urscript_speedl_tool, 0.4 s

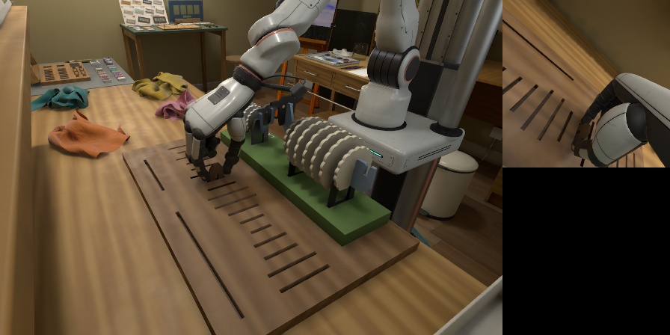R -70 358 573, -6 99 9, -85 0 -52, 16, tips 21 38 177, 22 89 178, 8 62 104, -14 57 93, -30 56 83. Camera 405, 1 52 85, 100 -3 0

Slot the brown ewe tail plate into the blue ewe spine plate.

speedl(in_tool([-0.004, 0.000, -0.046, 0.00, 0.00, 0.00]), a=5)
rq_move(254)
set_thumb([0.002, 0.021, -0.005])
set_index([0.004, -0.016, -0.005])
set_middle([0.000, 0.001, -0.009])
set_ring([0.000, -0.001, -0.012])
set_little([0.002, 0.003, -0.009])
